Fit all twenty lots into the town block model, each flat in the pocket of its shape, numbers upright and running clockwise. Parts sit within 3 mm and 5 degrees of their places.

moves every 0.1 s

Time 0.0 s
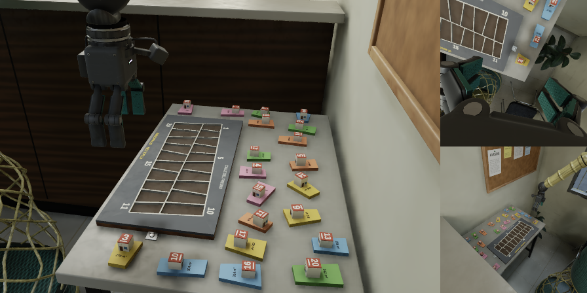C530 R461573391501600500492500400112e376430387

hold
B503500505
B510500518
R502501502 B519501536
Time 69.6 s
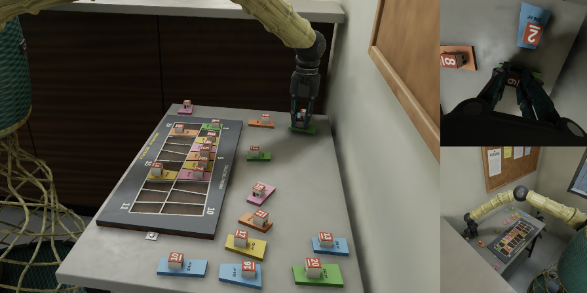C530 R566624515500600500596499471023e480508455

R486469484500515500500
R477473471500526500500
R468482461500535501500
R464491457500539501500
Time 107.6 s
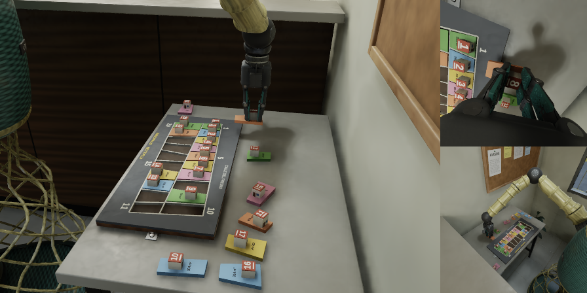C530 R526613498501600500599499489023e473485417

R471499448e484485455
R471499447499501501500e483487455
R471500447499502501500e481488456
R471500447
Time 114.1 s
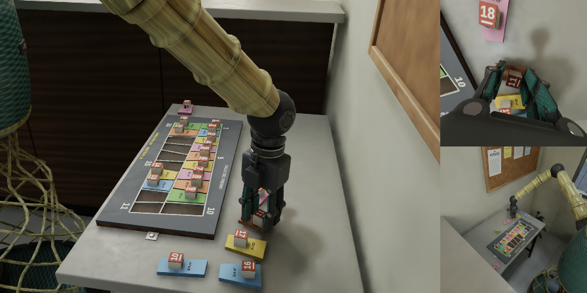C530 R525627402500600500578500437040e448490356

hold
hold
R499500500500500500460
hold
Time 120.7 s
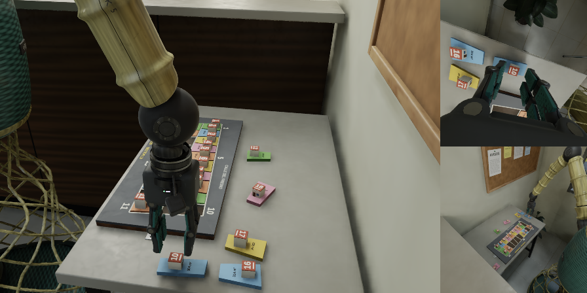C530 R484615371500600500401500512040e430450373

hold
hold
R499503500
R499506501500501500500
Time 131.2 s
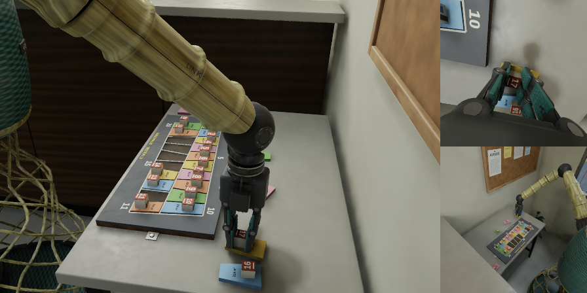C530 R514626386500600500597500475023e435490343

R495475510
R490469521e490482502
R484473536500499500500e496480509
R478482548e504478517
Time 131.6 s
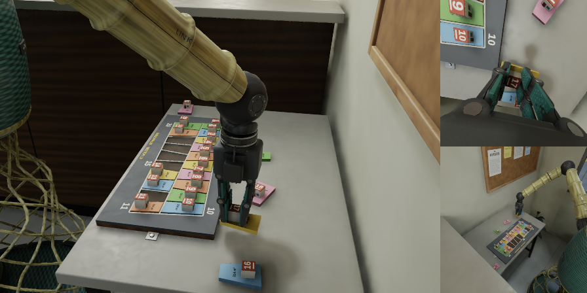C530 R510615395500600500597500476023e431482344

R476491553500498500500e511480523
R476497554e515483526
R475500554500499501500e517485529
R475500554500499501500e518486532
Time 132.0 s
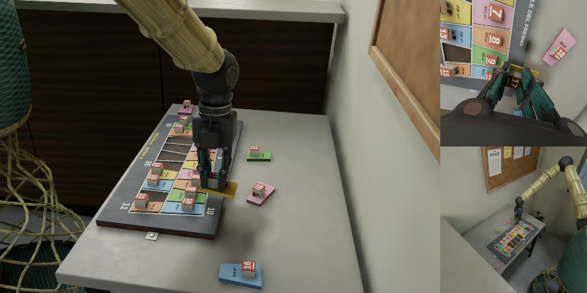C530 R499613418500600499597499478023e438473356

R475500555501498500500e518486534
R475499555501498500500e519486536
R475499555501498500500e519487539
R475500555e519489542
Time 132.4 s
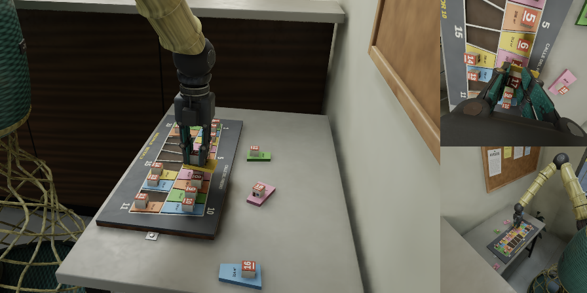C530 R488613442501600499598499481023e446466374

R476500555501499500500e518490544
R476500554501498501500e517491546
R476502554e516493549
R477506551501499500500e516496550
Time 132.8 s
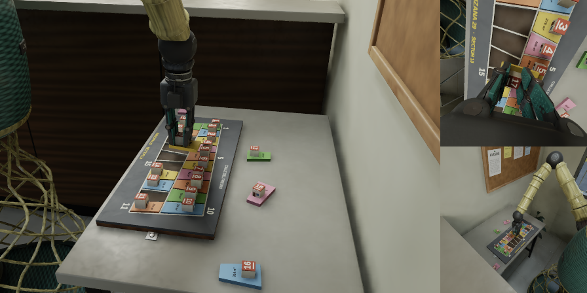C530 R477613465500600499598500483023e453462395

R482513540501499500500e516502544
R488519527501499500500e516507535
R494517514
R498511504
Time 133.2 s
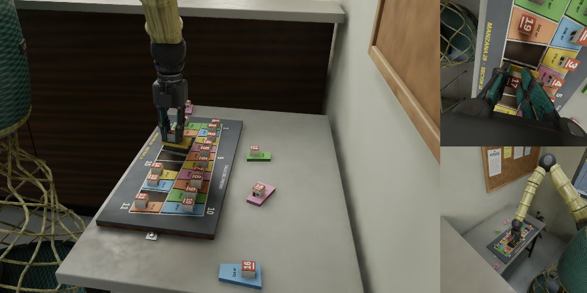C530 R471620478500600499599500484023e459463412

R500504500
hold
hold
hold
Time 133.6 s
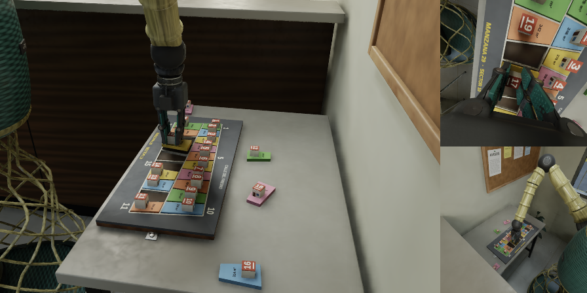C530 R471621478500600500599500484023e460464412

hold
R500500500
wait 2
R499500500
hold
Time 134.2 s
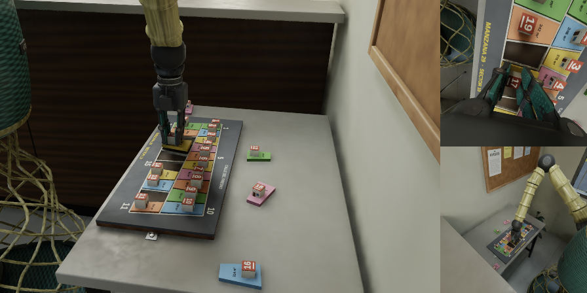C530 R471621478500600500599500484023e460464412

R500500500
R500502500
R499505500
R499507500
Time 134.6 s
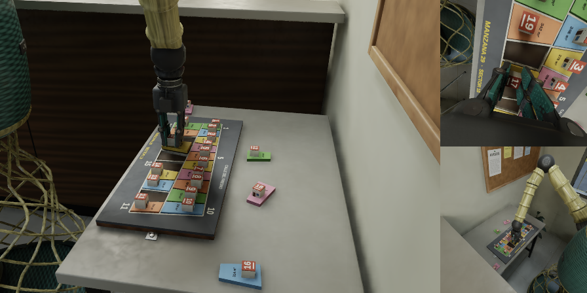C530 R471623478500600500599500484023e461464413

R500507500
R500505500
R500504500
hold
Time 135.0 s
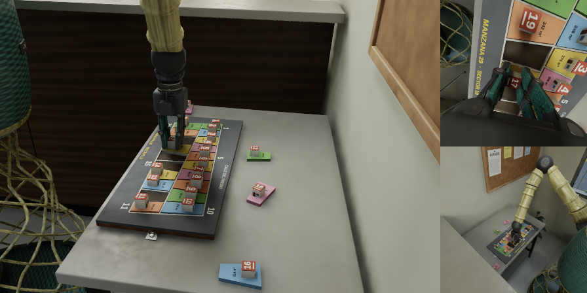C530 R471625478500600500599500484023e462466415

hold
R500502500500500500517
hold
hold
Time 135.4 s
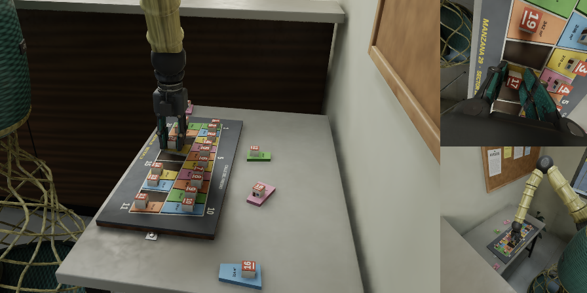C530 R471625477500600500599500484041e462466415

hold
hold
hold
R500494501500499500500
R500486504500497500500
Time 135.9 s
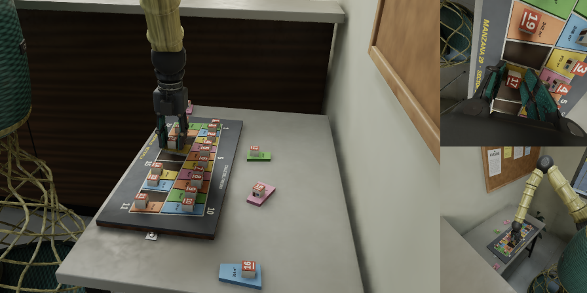C530 R471624478500600500599500485040e461465415

R501477516500490500500e494494492
R501472531500481500500e497497496
R502479545500472500500e505505510
R504489555500466500500e513513523
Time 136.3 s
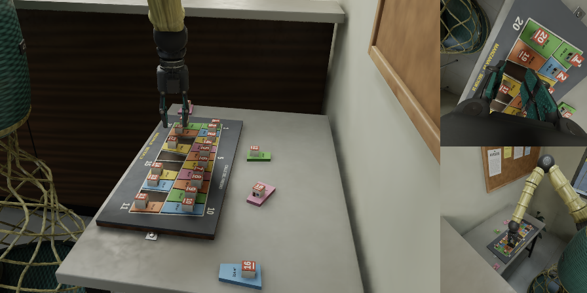C530 R472614493500600500598500519040e461464415

R504497559500464500500e518520530
R503500559500463500500
R503502558501463500500
R503503558501463500500e516526533
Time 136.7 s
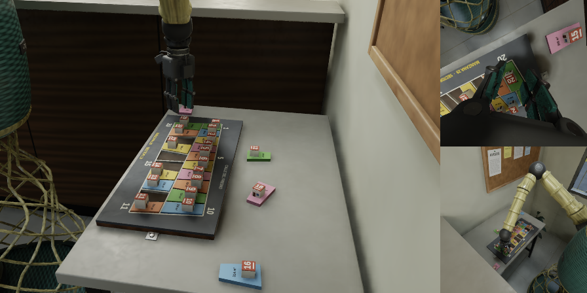C530 R473613516500600499578500563040e468473430

R503503559501463500500e516529533
R504502558501464500500e513528535
R503502556501465500500e510526535
R502502551501468500500e508524533
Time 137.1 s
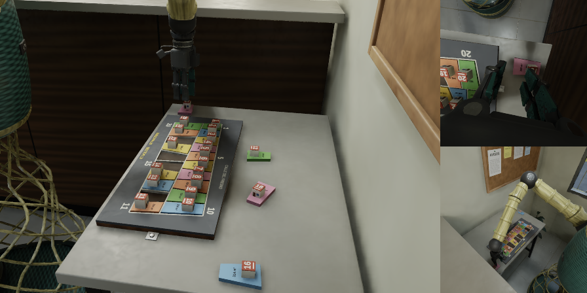C530 R474614541500600499533501595040e474485445

R502502536501477500500e505517523
R502501519501487500500e502509512
R501500507e501504504
R500499502501499499500
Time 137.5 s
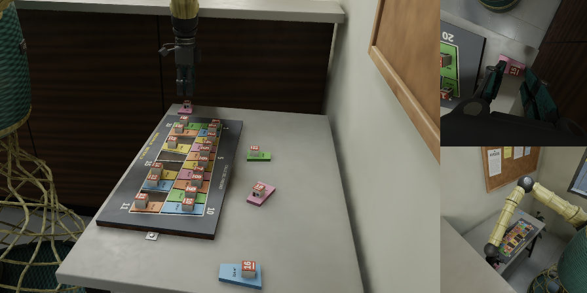C530 R475615552500600500510500600040e475490452

hold
hold
R501503500500501500500
R501507500
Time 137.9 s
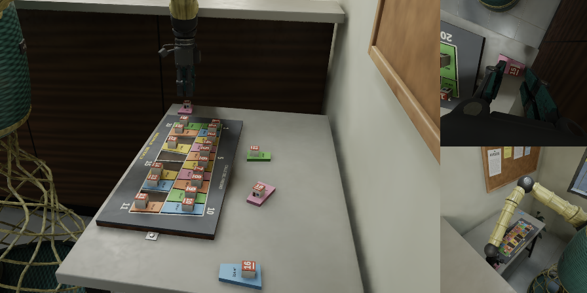C530 R475616552500600500510500599040e475490453

R500513501500502500500
R499519501
R499522500
R500521500e504514504
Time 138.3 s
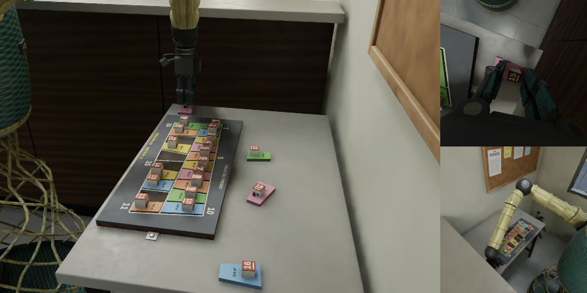C530 R475623552500600500512500599040e476494456

R500514500
R499508500
hold
hold
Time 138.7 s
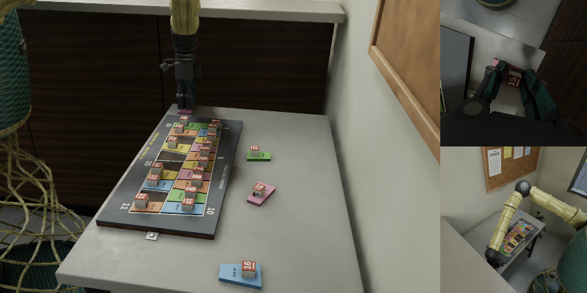C530 R475627552500600500512500599040e477497457

R500500500500500500460
hold
hold
R500500500
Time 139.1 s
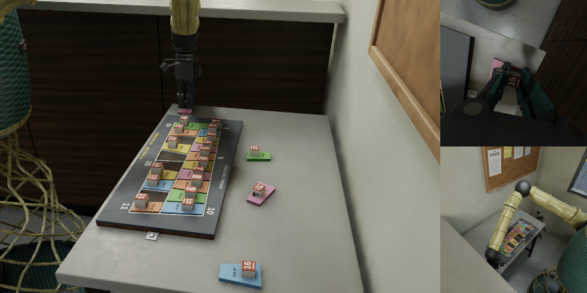C530 R475627552500600500512500599023e477497457

hold
hold
R500494500
R500487499500501500500
R499476494500508500500
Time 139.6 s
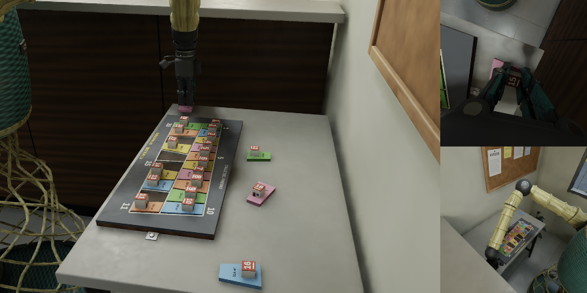C530 R475623552500600500514500599023e476495456

R498469488500517500500e493475484
R499472480500528500500e492473480
R498482472500538501500
R498492468499543501500
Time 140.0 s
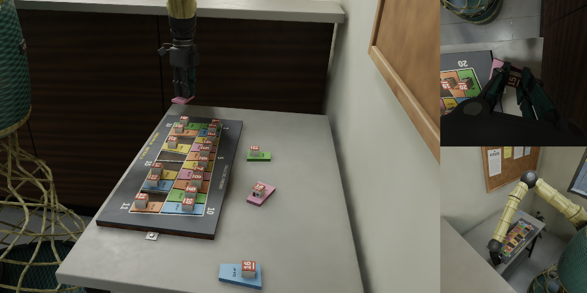C530 R474614543500600501551499586023e472483448

R497497468499545500500e488474489
R497499469499545500500
R497500468499545500500
R497500468499545500500
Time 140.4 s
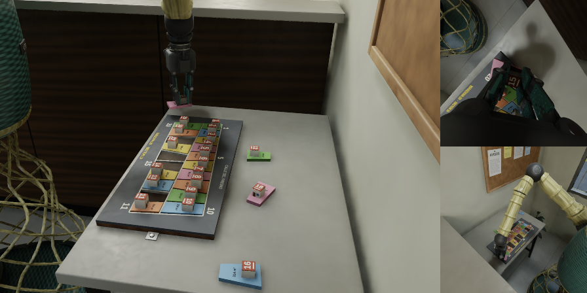C530 R473613527500600500597500526023e466471444

R497499469500545500500e484475497
R497499468499545500500e484476498
R498500467499545501500
R498500468499545500500
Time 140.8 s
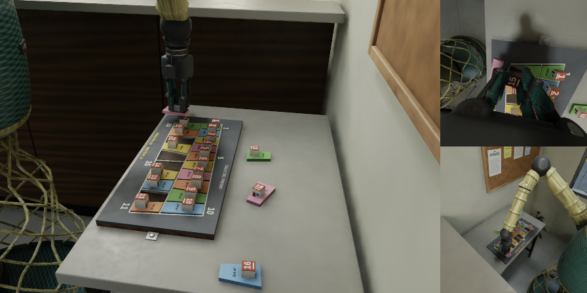C530 R472613513500600500591500458023e459460444

R497499469499545500500
R496499469499545500500e481479508
R497500468499545500500
R498500467499545500500
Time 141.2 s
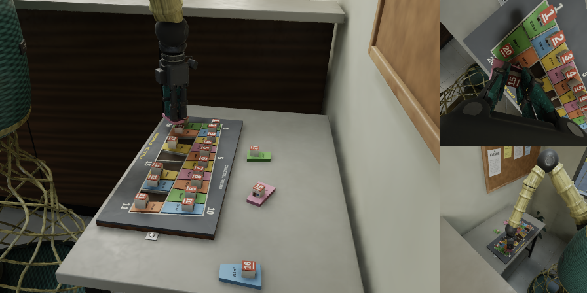C530 R471613499500600500543500410023e450450448

R497499468499545500500
R497499469499544500500
R497500469500544500500
R497500468500545500500e490492503
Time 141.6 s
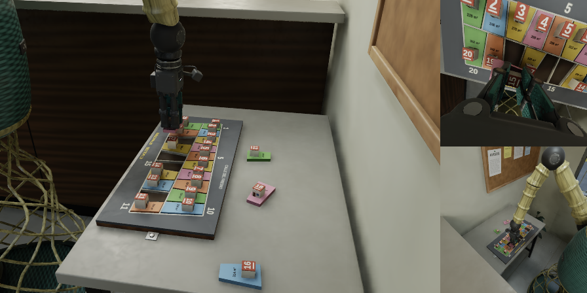C530 R470613484500600501475501403023e443444452

R498500467499545500500e492493501
R497500468499544500500
R497499469499544500500
R497499468499545500500
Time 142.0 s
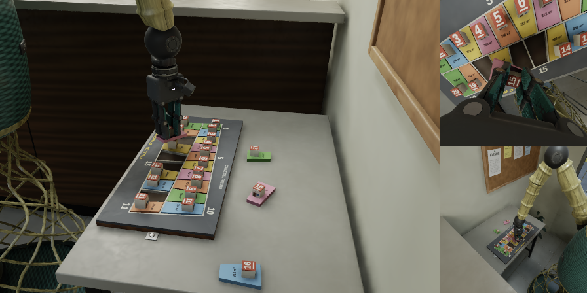C530 R469613470500600500419500441023e440441452

R498500468499545500500
R497503468499543501500
R497506470499541500500
R498513477499532500500
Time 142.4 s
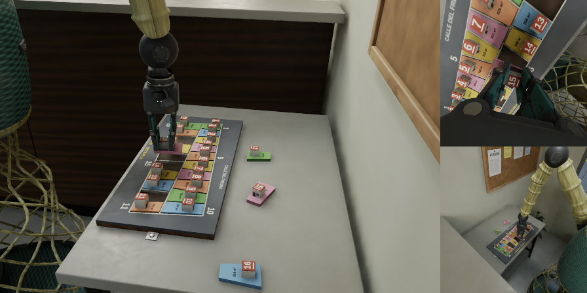C530 R468614458500600500400500495023e440441450

R498518485499521500500
R499517493500511500500
R500510498
R500504500
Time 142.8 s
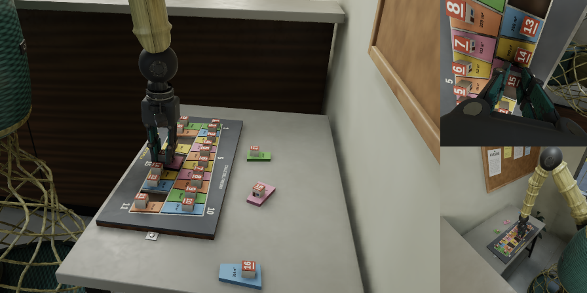C530 R468621454500600500401499516023e446446450

hold
hold
hold
R500502501500500499500
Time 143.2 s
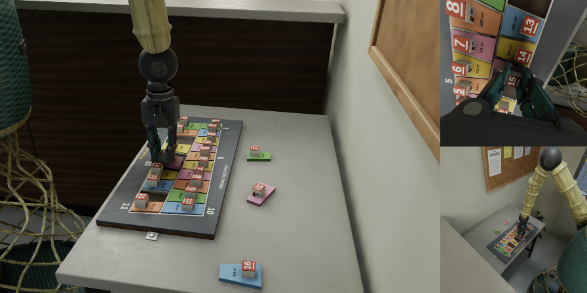C530 R468621454500600500401500516023e446446450

R500505501
R499507501500500499500
R500507501
R500505500
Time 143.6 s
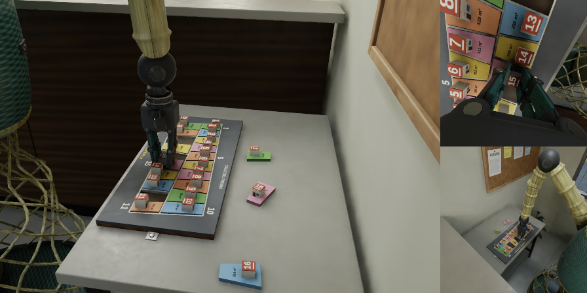C530 R468624454501600500401501516023e448448451

R500504500
hold
hold
R500501500500500500517
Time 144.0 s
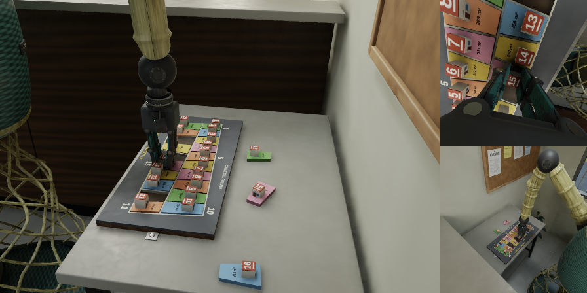C530 R468625454501600500401501516023e449449451

hold
hold
hold
hold
hold
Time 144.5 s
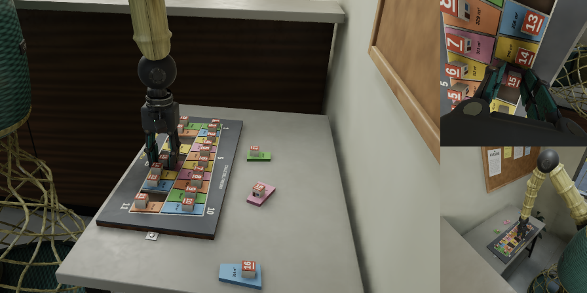C530 R468625454501600500401501516040e449449451

R499494501
R500486500
R500476500
R503471499500498500500
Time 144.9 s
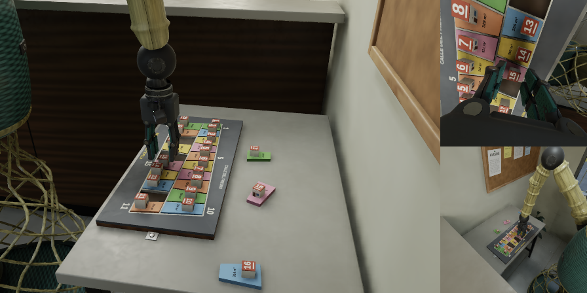C530 R468618454501600500401501516040e444445450

R515478493500491500500e487485484
R529489486500484500500e500497474
R543498478500476501500e511507466
R552501474500471501500e516513459
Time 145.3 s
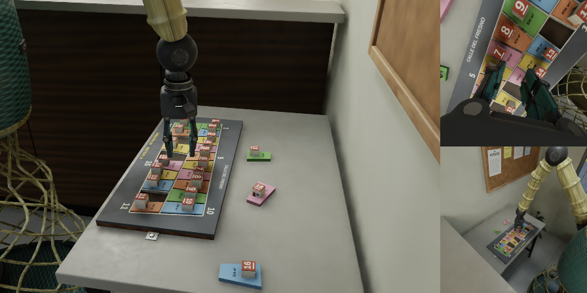C530 R483613447500600500401500486040e443442440

R555501473500469500500e518517454
R555501473500468499500e517520452
R555502473500468499500e517523452
R555503473500469500500e516526453
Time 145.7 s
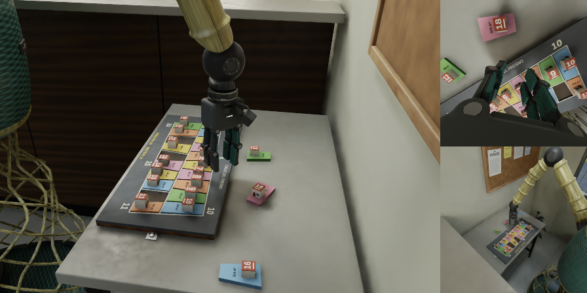C530 R504614436500600501415500447040e450451418

R553502474499470500500e514528456
R547502477499473499500
R533501484500481499500
R518500492500489499500
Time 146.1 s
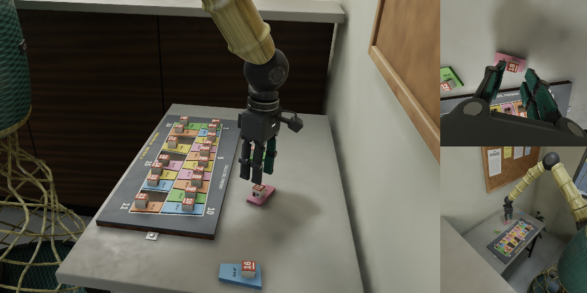C530 R525615426499600500444500417040e456462401

R507500498
hold
hold
hold
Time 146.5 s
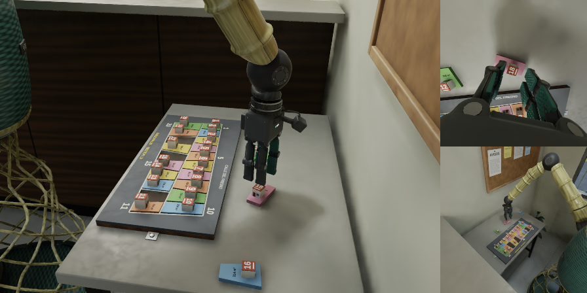C530 R526615426500600500445500416040e456463400

R500502501
R500506502500501500500
R500512502
R500518502500501500500
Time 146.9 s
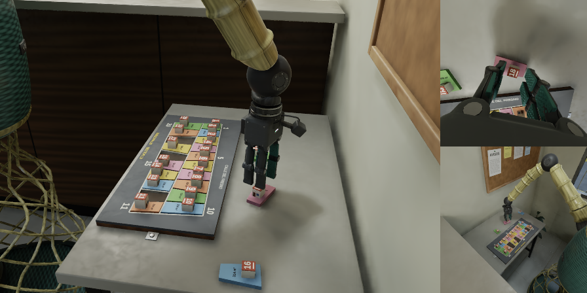C530 R526617426500600500445500417040e458465401

R500521501
R500520500
R499515500
R499508501
